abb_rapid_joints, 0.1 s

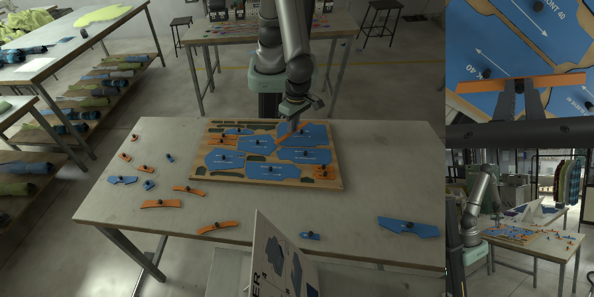R joints 2 28 16 121 -14 33 -23, 462 91 68, 0 0 -100, 73 -68 0, 10. Torso joints 524. Base. Camera 1103 19 616, -68 -21 -71, -18 98 -12
MoveAbsJ [1.7,27.9,16.2,120.7,-13.7,32.7,-22.9], vmax, fine, tool0;
g_MoveTo 10.5;
Set_torso [523.7];
Set_base [0.0,0.0,0.0];

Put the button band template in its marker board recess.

MoveAbsJ [4.1,22.9,11.6,128.2,-9.6,29.7,-14.2], vmax, fine, tool0;
g_MoveTo 0.1;
Set_base [0.0,0.1,0.0];
